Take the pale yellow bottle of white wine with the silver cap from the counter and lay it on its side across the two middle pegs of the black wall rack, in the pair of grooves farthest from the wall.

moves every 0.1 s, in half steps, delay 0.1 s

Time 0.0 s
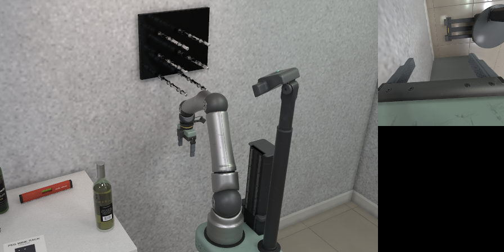C527 R500779731500600500551500414110e529682654

hold
R495500487499500502500
R487502464496498505500
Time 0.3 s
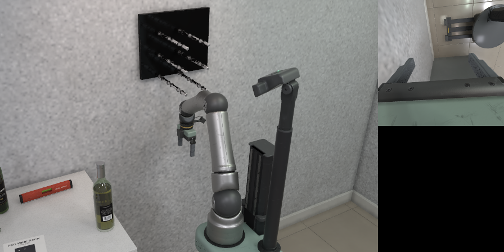C527 R500779730499600500551500414110e529681654

R477502438492496509500
R467504416487494514500
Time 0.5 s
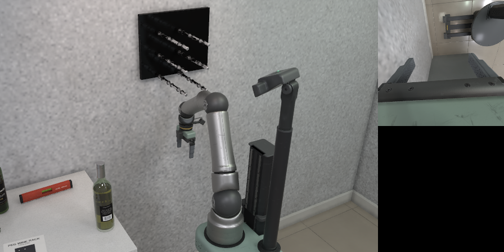C527 R497780723496600497552499415110e530679651

R461502404486492516500
R458500401486492518500
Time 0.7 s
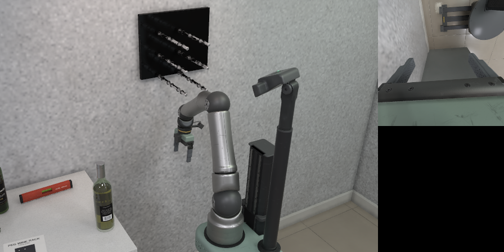C527 R493780713490599492555498416110e531676646

R457500400486494518500
R455498399484494517500
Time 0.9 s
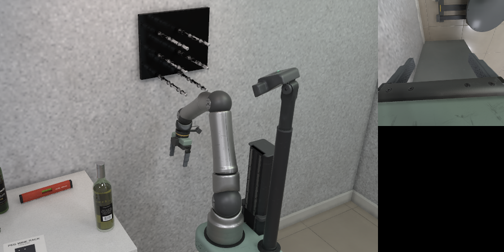C527 R488780702484598486557498418110e532674642

R452496400484492517500
R453494403486492518500
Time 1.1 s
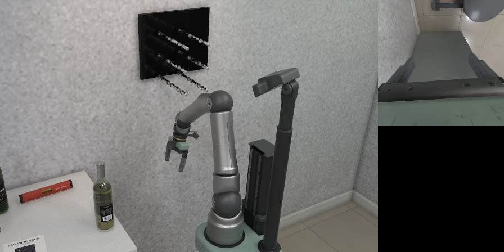C527 R483780690478596480559496420110e532672638

R450492404486492518500
R448490405483492519500
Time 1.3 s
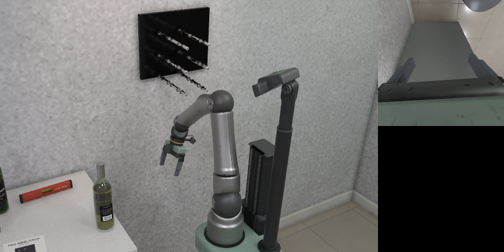C527 R478779680473593474562497421110e533670634

R447488407483492519500
R447488407483492519500
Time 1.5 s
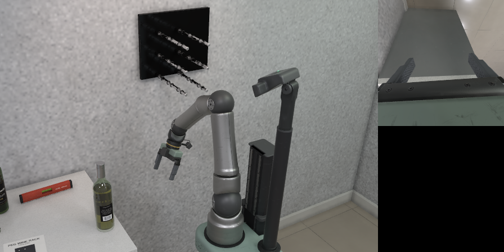C527 R472778669467589468564496424110e532669631

R444486408483492519500
R442482409483492519500e501496487
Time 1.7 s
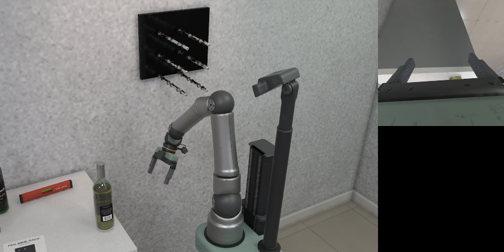C527 R466776659462584461567496426110e532668629

R441480411485492520500
R439478414485492520500
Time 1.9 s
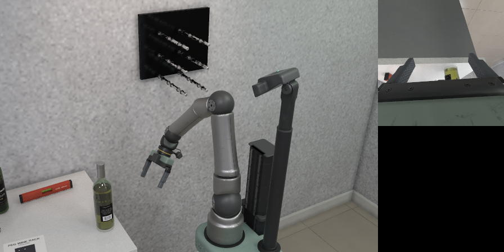C527 R459774649457579455569497428110e532668627

R437476415483492519500
R437474415483492519500
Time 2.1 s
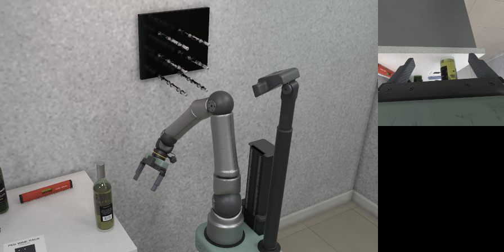C527 R452771639454573449572497431110e531668626

R439474421483492519500
R440474428486494518500
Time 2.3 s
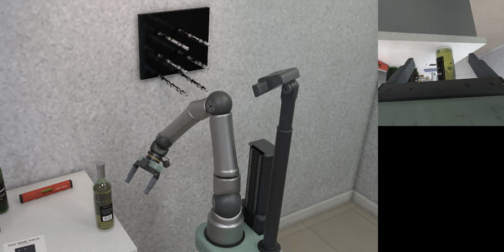C527 R445769630451566444574498433110e529668627

R451476443487494514500
R465482461491496511500
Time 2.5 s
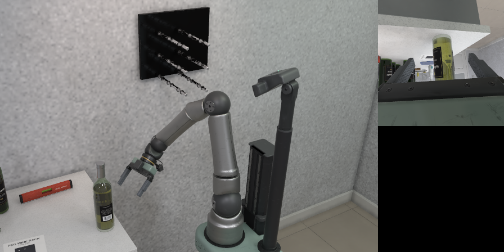C527 R440766623449561439576499435110e528669627

R480490480495498507500
hold
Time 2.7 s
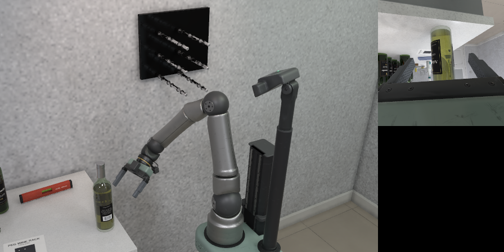C527 R437765621447558438576500435110e527669628

R498500499499500502500
R500500500
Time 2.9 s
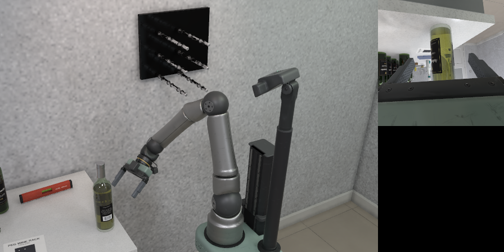C527 R437765621447557438576500435110e527669628

hold
R496500494497500501500
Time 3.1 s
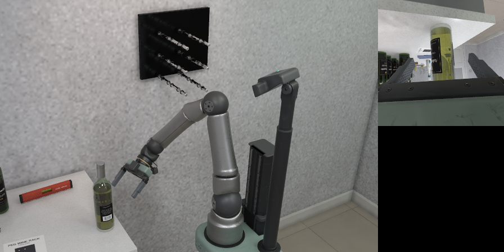C527 R437765621447557437576500435110e527669628

R487502485493500506500e499508522
R475504472486500511500e492514538
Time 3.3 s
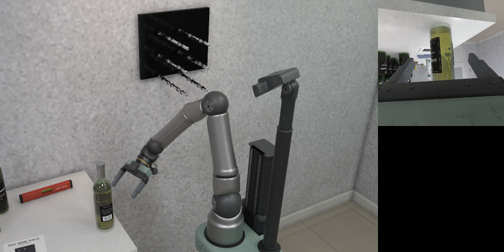C527 R436765619446555436576500435110e527670630

R466504459482502516500e481522553
R457504448479502519500e474530563
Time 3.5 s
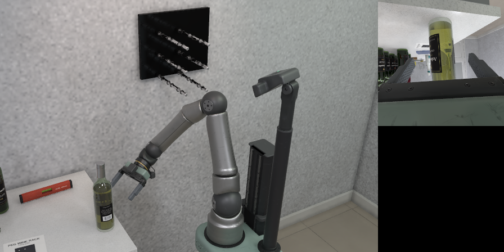C527 R432765615443547433576500435110e525672636

R455506448476500520500e469542571
R458506451476500520500
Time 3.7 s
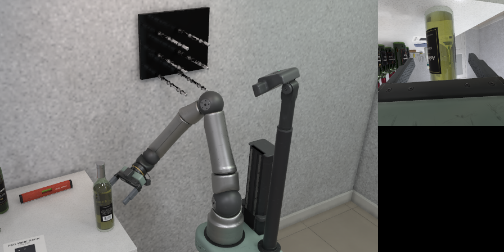C527 R427766609439536429576500435110e521676644

R461502454479502519500
R469502462482502516500
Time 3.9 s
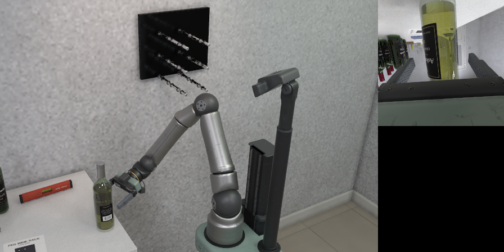C527 R422766604437526427576500435110e517682651

R474502469485500513500
R481502479490500509500
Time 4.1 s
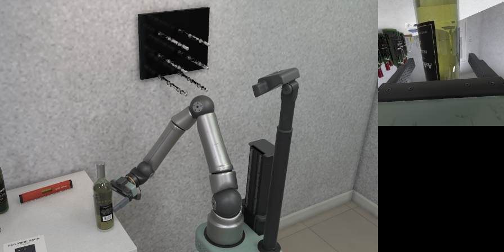C527 R419767600436518426576500435110e514686655

R489500484493500506500
R495500491
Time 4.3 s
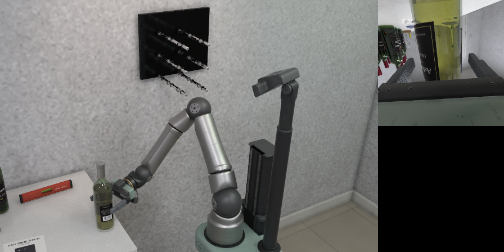C527 R418767598435514425576500435110e512689657

hold
hold
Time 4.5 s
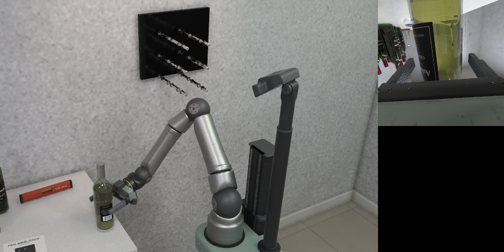C527 R418767598435514425576500435110e511689657

R500500500500500500460
R500500500500500500460
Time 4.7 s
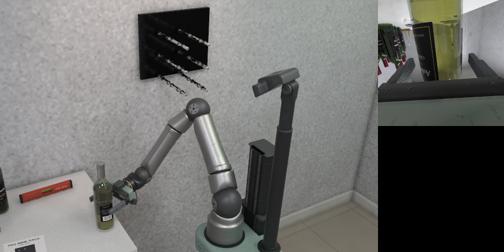C527 R418767598435514425576500435102e512689657

R500500500500500500460
R500500500500500500481
